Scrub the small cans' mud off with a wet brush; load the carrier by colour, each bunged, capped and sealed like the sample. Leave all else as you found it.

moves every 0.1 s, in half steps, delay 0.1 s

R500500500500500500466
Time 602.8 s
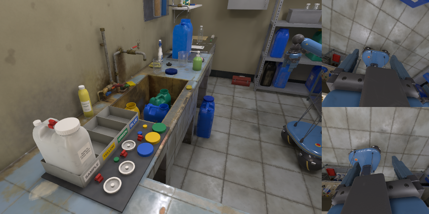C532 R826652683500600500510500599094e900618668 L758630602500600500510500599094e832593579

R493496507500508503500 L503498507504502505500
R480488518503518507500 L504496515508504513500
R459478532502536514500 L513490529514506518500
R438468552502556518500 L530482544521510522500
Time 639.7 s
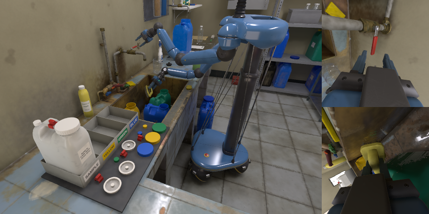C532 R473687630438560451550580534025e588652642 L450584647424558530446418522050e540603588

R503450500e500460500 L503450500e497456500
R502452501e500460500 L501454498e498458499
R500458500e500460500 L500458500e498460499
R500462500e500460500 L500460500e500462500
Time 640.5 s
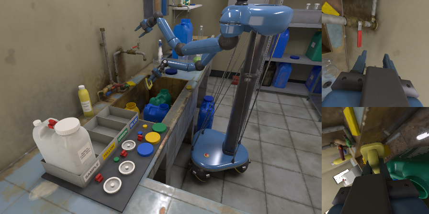C532 R473668630438560451550580534025e588634642 L451565647424558530446418522050e539584588

R501464498e500460500 L500464500e501464498
R500476500e500462500 L500474500e502472497
R500488500e500480500
Re502496501
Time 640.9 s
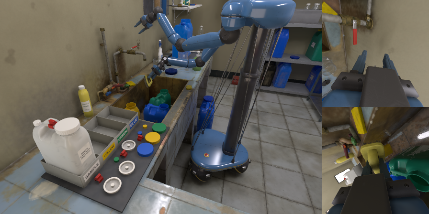C532 R473661629438560451550580534025e588626642 L451558647424558530446418522050e540577588

L500500500
hold
hold
R494492515504498501490 L511514495500504497540
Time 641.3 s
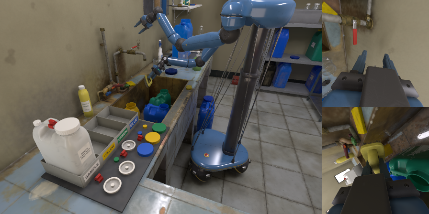C532 R473662629438560451550580534025e588625642 L451558647424558530446418522050e540576588

R487484532513496499500 L523536492500506493540
R482466556524490495500 L539566486498510486540
R482446576533484492500 L553590481497516480539
R490428582534484487500 L559606476495520479500
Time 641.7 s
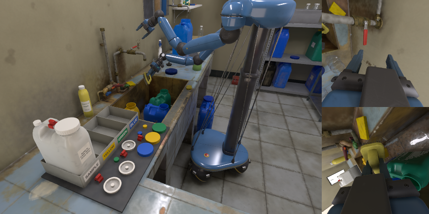C532 R470656639442568455549573547024e583622645 L457569645431564534442423526077e541583586

R502416580530486482500 L564610472492522480500
R511412574527488480500 L567610469488526482500
R514414567522492479500 L566610466486528485500
R511434550516496482500 L562610461484528488500
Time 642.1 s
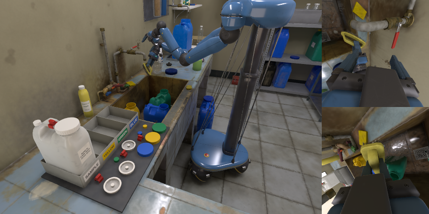C532 R470639656456583467552554566024e571611651 L471593639447575540438434542094e547600578

R507458532511498488500 L557610455483528490500
R504482515 L551610450483524490500
R500494503501498498500 L547610448485516489500
L544610446489504487500
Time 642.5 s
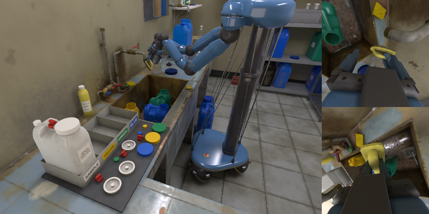C532 R472631662463588472555545570024e566604655 L483618629461583539443445561094e555615567

L538608444492494484500
L535610444492492484500
L535614449489494485500
L536616457485502487500
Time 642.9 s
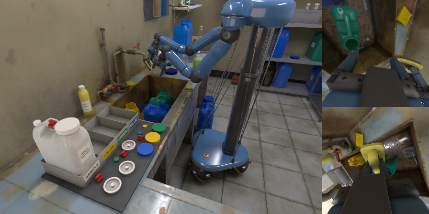C532 R471631662463589472554545571024e565603655 L492643617469590532436456563094e566625557

L537616465481510489500
L540614482476514485500
R502498501 L540606502470512481500
L537582527470496473500
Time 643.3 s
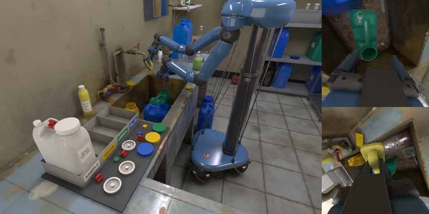C532 R471631662463589472554545571024e565603655 L500669611481596518437474573094e573630552

L533552543475476472500
L521522540484470478500
L511504525491474486500
L505498511497484493500
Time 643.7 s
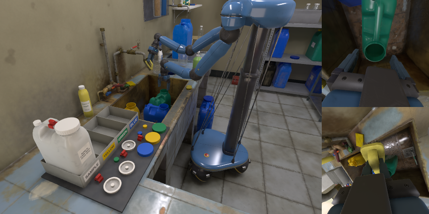C532 R471631662463588472554545571024e566603655 L505679619498600501423498564094e566623563

L503498502
hold
hold
L500510500
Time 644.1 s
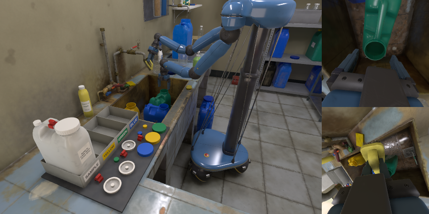C532 R472631662463589472554545571024e566603655 L506679619500600500421500561094e565621565

L502524501
L503536500
L503544500
L503542500
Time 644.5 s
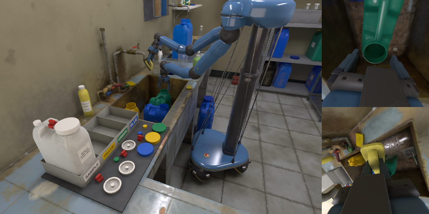C532 R472631662463588472554545571024e566603655 L506685620500600500421500561094e565622565

L502536501
L500526500500498500500
L500514500500498500460
L500506500500500500460
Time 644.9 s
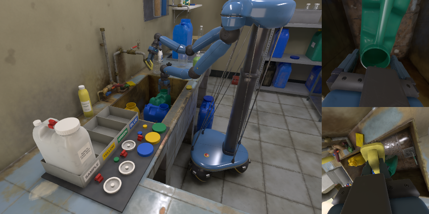C532 R472631662463588472554545571024e566603655 L506692620500600500420500560094e564621565

L500500500500500500460
L500498500500500500460
L501504498500500500490
L501502498500500500490
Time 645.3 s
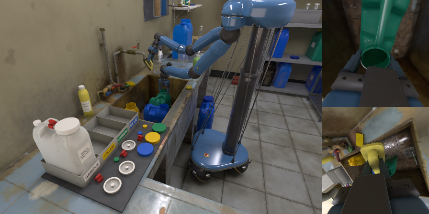C532 R472631662463588472554545571024e566603655 L506692620500600500420500560076e564621566

L501502498500500500490
L501494498
L498480499
L493456500501494498500
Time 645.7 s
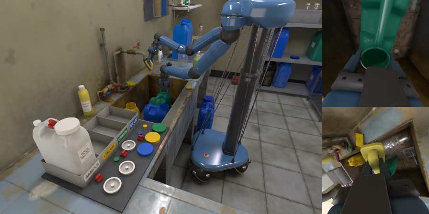C532 R471631662463589472554545571024e566603655 L507692620500600501420500560076e564621565

L487436501504484495500
L473428500510464490500
R504500498 L458432500515444486500
R511512495496496502500 L449448495516432482500
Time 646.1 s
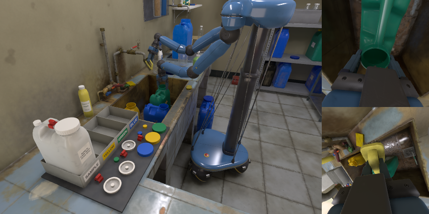C532 R472631662463588472554545571024e566603655 L502678620507599508410503543076e561620565

R523530489489488505500 L444462492512426479500
R543554484483478507500 L439468486510422475500
R562572478477472511500 L435468478507422473500
R572582475472472515500 L427460467506430475500
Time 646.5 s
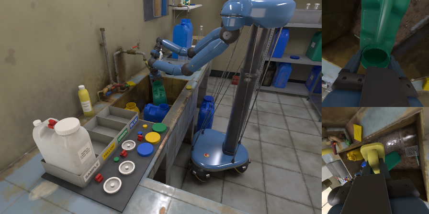C532 R478640659464584459544554572024e571609655 L489670617516595525403520487076e550614562

R575584475469474515500 L422450464509440477500
R572580475469480515500 L422436461514456481500
R568574477472484515500 L424424462519474487500
R553556484479490509500 L429418466525488493500
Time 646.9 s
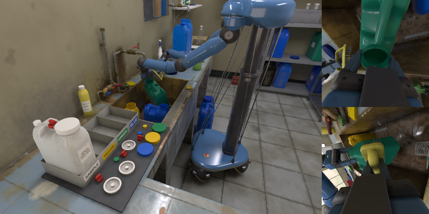C532 R494658654464567435524574563024e585620656 L472659610519589541421539453076e537603557

R534534490486494505500 L436420469524494498500
R516516494 L453436476517498500500
R506504499499498502500 L473458486512500501500
L489478495507500500500
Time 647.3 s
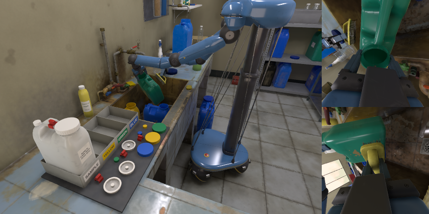C532 R500665652464560429518580558024e591624655 L459644604518581556423547457076e526592550

hold
hold
L503498500
L503498500502500497500
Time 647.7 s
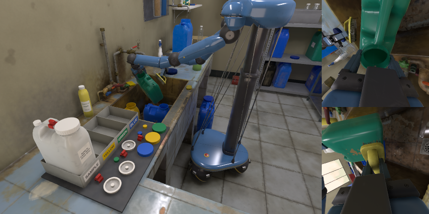C532 R500665652464560428518580558024e591624655 L458642604518580557423547458076e525591550

hold
L501496498
R503498500
hold
